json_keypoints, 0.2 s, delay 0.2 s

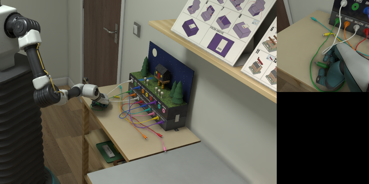R 357 -370 -4, 20 39 -90, 89 -45 0, 11, tips 17 29 106, 17 66 108, 6 43 75, -10 40 66, -21 39 60. Base. Camera -1147 -1362 1067, 79 39 -47, 48 -88 8
{"arm": {"points": [332.7, -417.5, 104.1, 343.2, -363.4, -3.6, 370.7, -377.4, -3.5], "thumb": [17.3, 28.7, 106.1], "index": [17.4, 65.8, 107.7], "middle": [6.2, 43.1, 74.7], "ring": [-9.9, 40.1, 66.2], "little": [-21.4, 39.4, 59.7]}, "base": [0.0, 0.0, 0.000]}

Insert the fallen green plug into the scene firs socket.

{"arm": {"points": [332.3, -417.9, 103.0, 346.1, -365.7, -4.8, 366.8, -376.3, -4.7], "thumb": [17.5, 33.7, 106.1], "index": [18.4, 60.8, 107.7], "middle": [6.2, 43.3, 74.0], "ring": [-9.8, 40.2, 65.6], "little": [-20.9, 39.6, 59.8]}}
